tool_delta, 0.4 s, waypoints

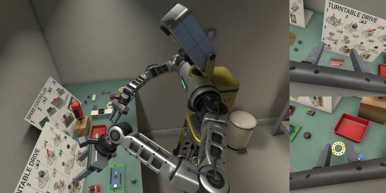R -240 801 804, -53 71 -47, -67 0 75, 33. L -255 575 357, -74 66 -13, -17 0 99, 66. Base. Camera 902, -3 61 79, 100 6 0

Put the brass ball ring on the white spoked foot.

R455621427475500525490 L500500500 B500500500
